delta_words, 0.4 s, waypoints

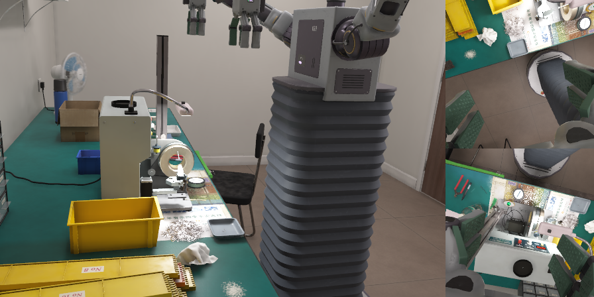R -95 23 1564, -2 100 -1, 17 -1 -99, 96. L 59 47 1202, 0 100 0, -23 0 97, 112. Camera 603, 1 27 96, 100 -5 0

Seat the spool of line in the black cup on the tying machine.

R right 6 down 65 away 2 tipnear 4 cw 27 tipleft 7 open 1 L right 0 tipaway 0
